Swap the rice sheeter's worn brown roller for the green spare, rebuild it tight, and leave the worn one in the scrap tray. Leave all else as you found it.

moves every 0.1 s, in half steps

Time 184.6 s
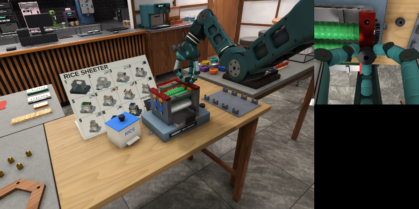C529 R531580445499600500600501509027t500478652i519511652m481511652e567550390

Rt500498500i502501500m498501500
Rt500494500i505503500m495503500
Rt500491500i508504500m492505500
hold
hold
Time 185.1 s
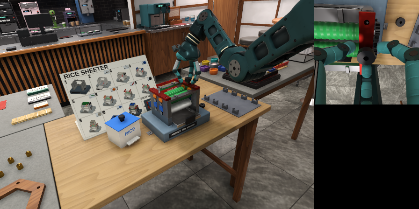C529 R531580445499600500600501509043t500469652i526515652m474515652e567550390

Ri502501500
hold
R503498500
R516496501
R530496503
R534498519
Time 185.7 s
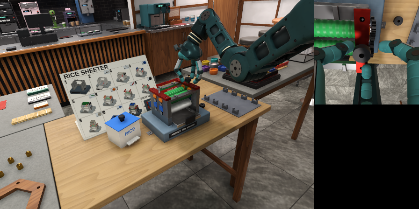C529 R534579446499600500600501509048t500467653i527516652m472516652e569550390

R526498533
R493500543500502500500
R460502536t500508498
R452500504t500503499
R464498474
